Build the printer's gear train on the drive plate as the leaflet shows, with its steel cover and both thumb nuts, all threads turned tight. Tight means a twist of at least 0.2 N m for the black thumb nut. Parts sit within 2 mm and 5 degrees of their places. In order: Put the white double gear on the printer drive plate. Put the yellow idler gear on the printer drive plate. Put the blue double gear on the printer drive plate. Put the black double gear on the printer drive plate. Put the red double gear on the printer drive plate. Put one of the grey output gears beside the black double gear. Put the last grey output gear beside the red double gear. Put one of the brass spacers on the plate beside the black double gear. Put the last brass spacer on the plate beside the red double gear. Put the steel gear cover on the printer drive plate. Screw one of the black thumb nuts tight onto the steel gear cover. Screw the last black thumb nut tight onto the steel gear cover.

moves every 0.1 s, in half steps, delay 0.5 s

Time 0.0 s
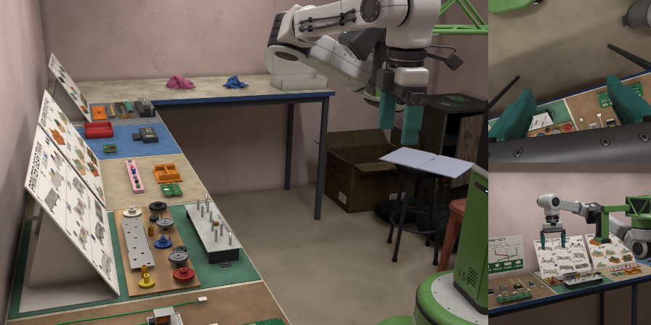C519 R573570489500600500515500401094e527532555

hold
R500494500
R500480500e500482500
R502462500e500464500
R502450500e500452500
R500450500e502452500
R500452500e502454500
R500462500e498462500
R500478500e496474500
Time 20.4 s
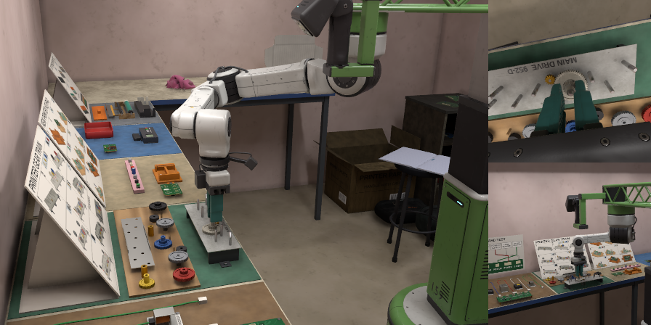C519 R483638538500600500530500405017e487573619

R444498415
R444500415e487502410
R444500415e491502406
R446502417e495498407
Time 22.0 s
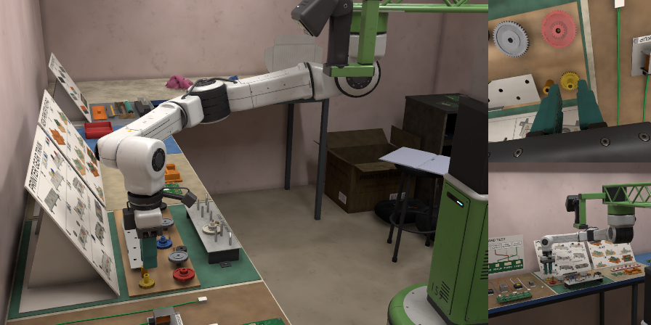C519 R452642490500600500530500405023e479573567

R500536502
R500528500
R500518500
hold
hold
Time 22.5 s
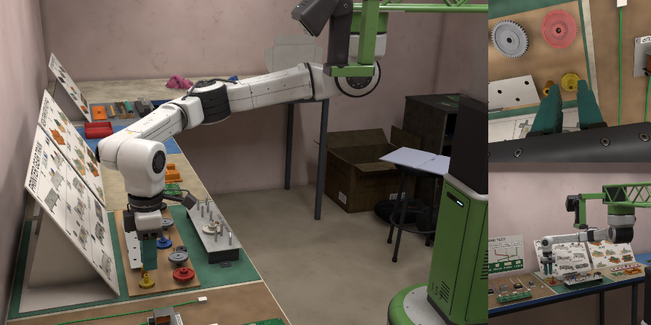C519 R452645490500600500530500405023e479574567

R500498500500500500477
hold
R502500500
R502500500
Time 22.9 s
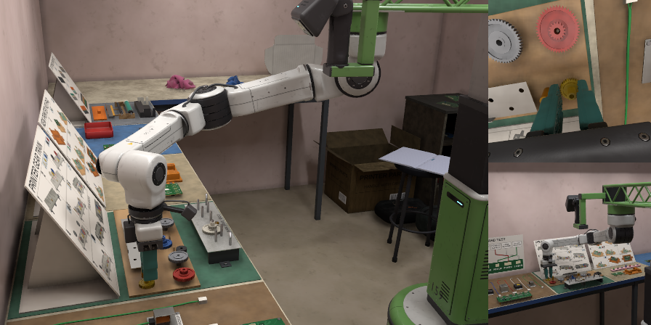C519 R452650490500600500530500405023e480577567

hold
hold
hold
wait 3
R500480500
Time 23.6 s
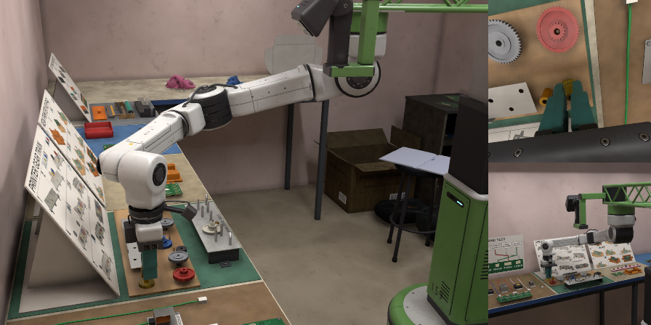C519 R452650490500600500530500405010e480577567

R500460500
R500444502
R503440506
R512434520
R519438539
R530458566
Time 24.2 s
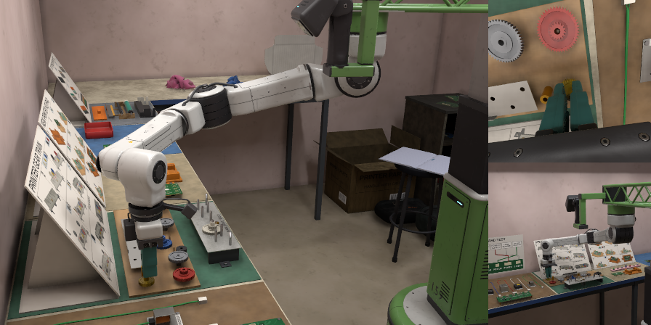C519 R452647490500600500530500405010e479577567

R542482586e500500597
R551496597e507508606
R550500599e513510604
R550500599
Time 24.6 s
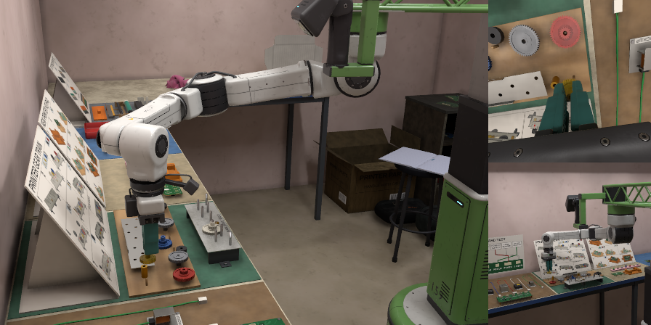C519 R454633494500600500530500405010e477568573

R550500599
R550500599
R548502599
R548502599
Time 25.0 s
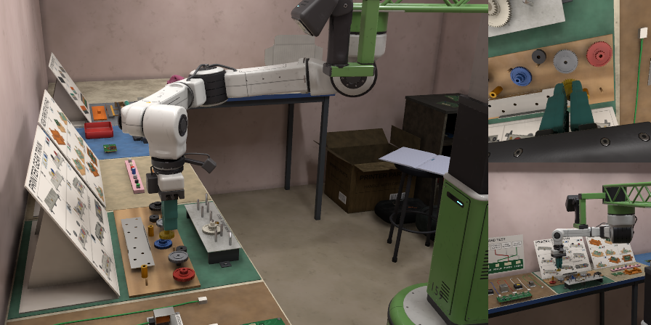C519 R463630513499600500530500405010e478569595

R547502592e549508593
R539508575
R528516554
R513518528
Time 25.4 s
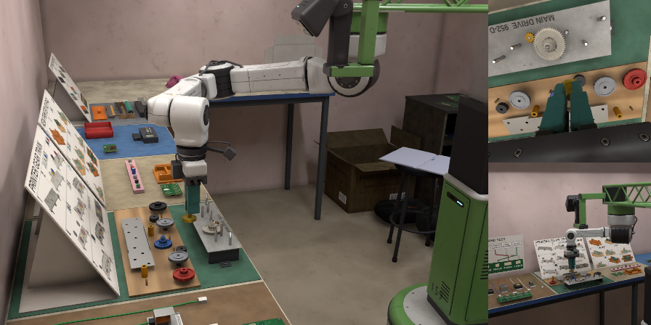C519 R472630532500600500530500405010e483569611

R505516511
R500514500
R500512500
R500508500
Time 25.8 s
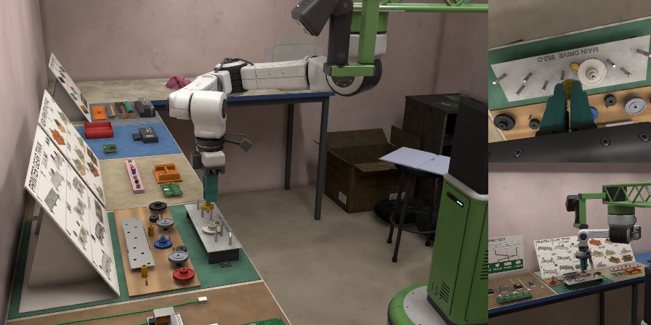C519 R482632550500600500530500405010e494570632

hold
hold
hold
hold
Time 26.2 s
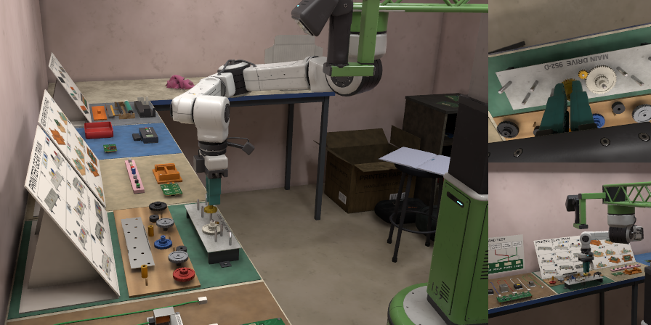C519 R482635551500600500530500405010e495572633

R500512502
R500524502
R500532502
R500530502500500500510
R500520502502500502507
hold
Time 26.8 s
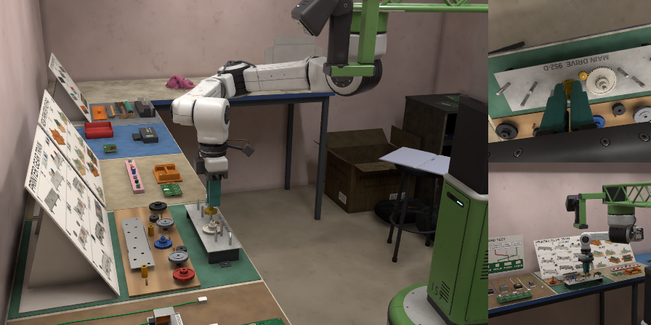C519 R482636551500600500530500405010e495572633

hold
hold
hold
hold
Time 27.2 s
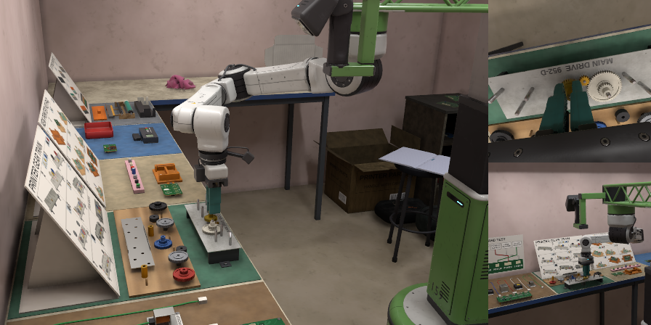C519 R482641551500600499530499405010e495575633

hold
R500480498
R495462495
R472460480
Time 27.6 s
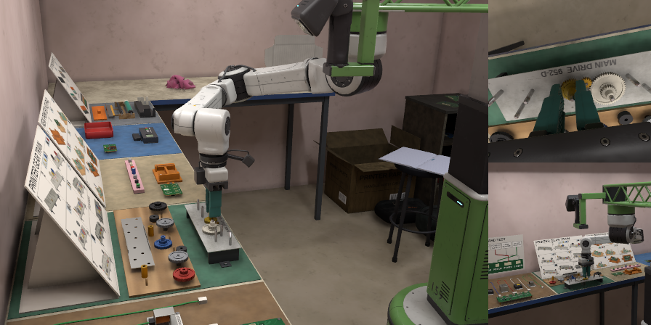C519 R482642552499600500530501405017e495575633

R444474465500500498507e472492462
R422486448
R411496441
R411508441
R418518448
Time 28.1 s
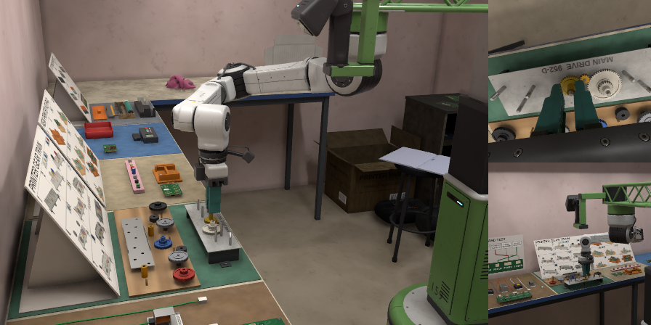C519 R482639551499600500530501405017e495573632

R444532465
R472538480
R491528495
hold
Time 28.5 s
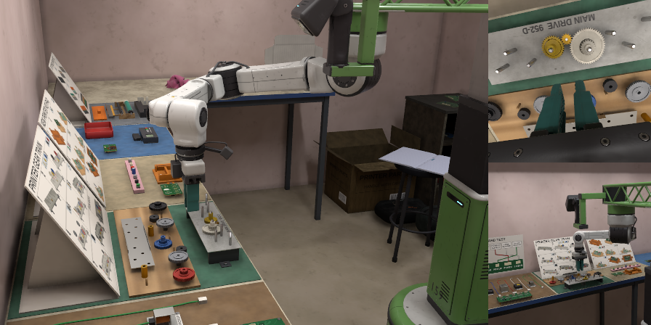C519 R464635540501600501530500405021e485571617

R500500500498500502500
hold
hold
R500516500
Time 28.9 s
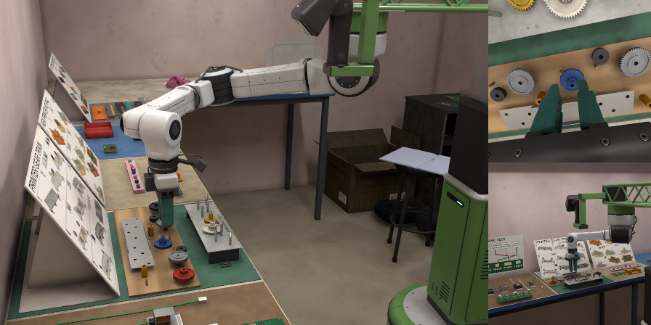C519 R454642533501600501530501405024e483574610

R500530500
R500534500
R500528500
R500518500
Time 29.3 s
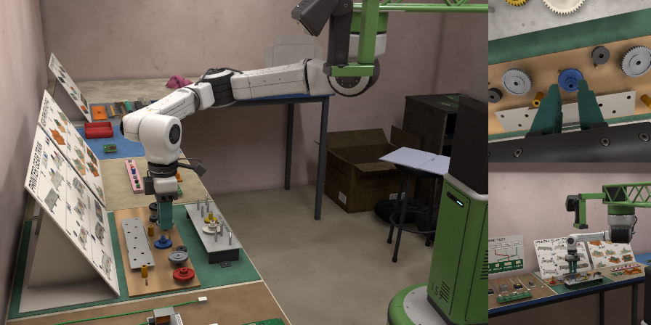C519 R454642533500600500530500405024e483574610

hold
hold
R500498500500500500476
hold
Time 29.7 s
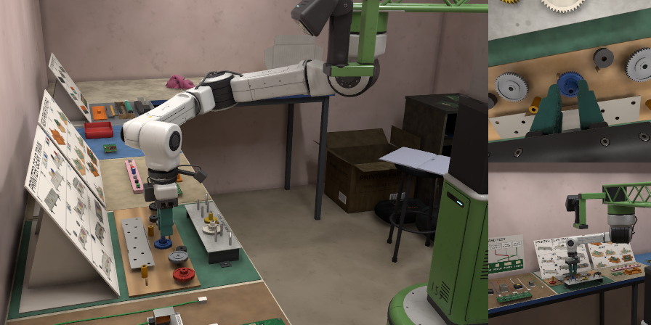C519 R454648533500600500530500405024e484577610

hold
hold
hold
hold
hold
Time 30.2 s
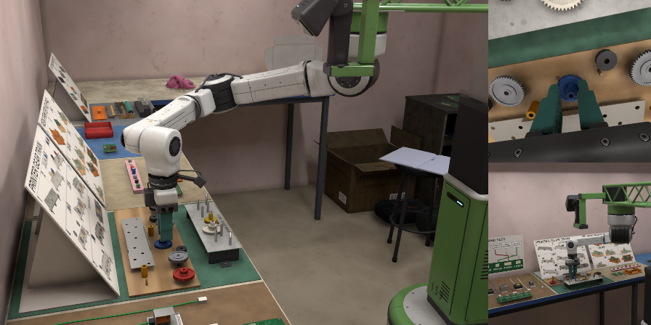C519 R454649533500600500530500405024e484577609

hold
R502482500
R502462500e498486504
R502444502e497478506
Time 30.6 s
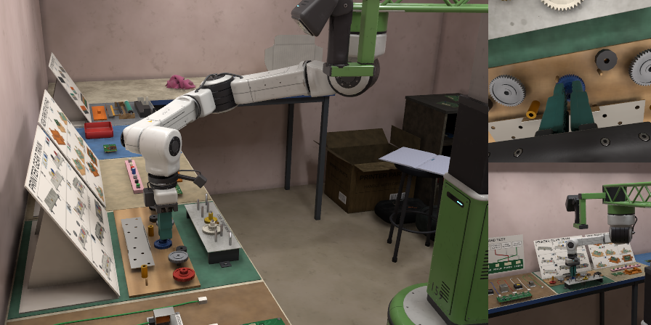C519 R454649533500600500530500405010e484577609

R503438504
R514434516
R528438532
R546458554
R562482570
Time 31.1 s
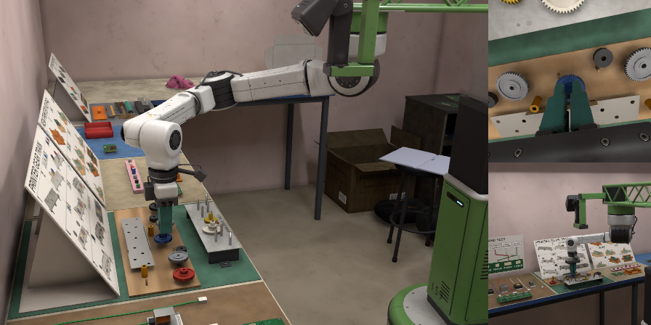C519 R454643533500600500530500405010e484575610

R571496579
R569500579e551506579
R557510563
R541516545
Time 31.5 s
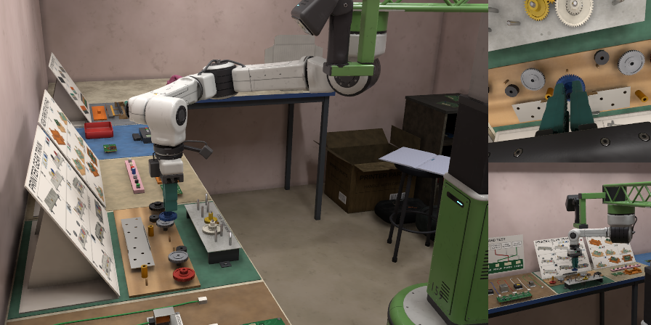C519 R460631540499600500530500405010e486568619

R521518523
R507516509
R500514502
R500512500
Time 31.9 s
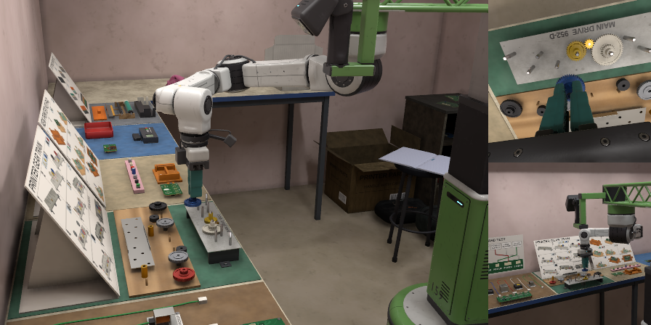C519 R473631555499600500530500405010e496569635

R500508500
hold
hold
R500512500
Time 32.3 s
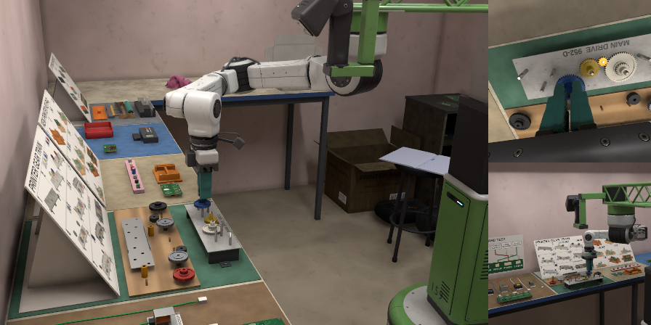C519 R476634559500600500530500405010e498570638

R500526500
R500532500
R500528500502500500510
R500518502500500500507
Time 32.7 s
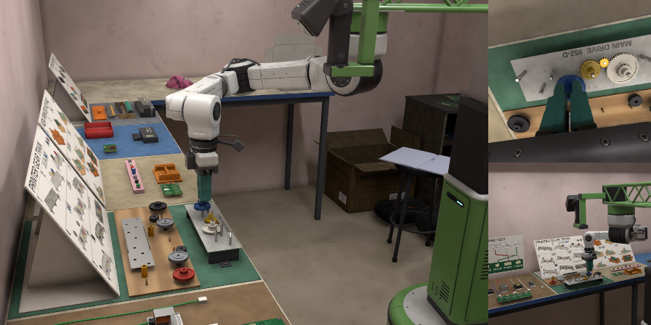C519 R476635558500600500530500405010e498571638

R500508502500500502500
hold
R500500498
hold
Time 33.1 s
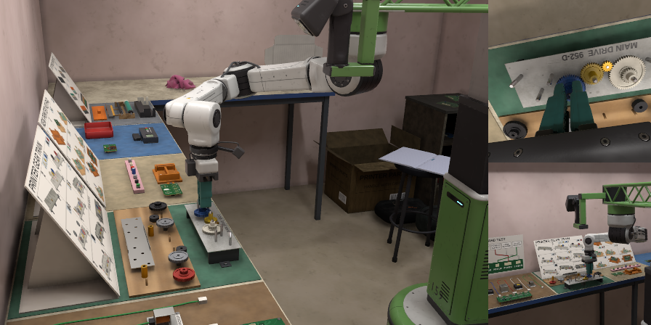C519 R476641558500600500530500405010e499574637

hold
hold
hold
R500480500
